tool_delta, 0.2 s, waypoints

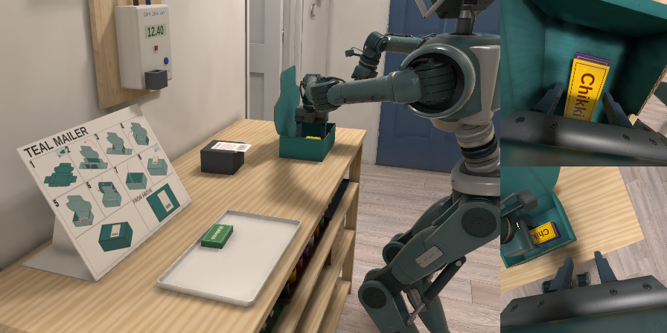R 377 377 1803, -29 94 17, 50 0 87, 40. L 218 520 1719, 0 100 1, 94 0 -34, 73. Base. Camera 556, 0 34 94, 100 0 0

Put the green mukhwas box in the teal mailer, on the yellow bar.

R500500500 L500500500500500500504 B500500500
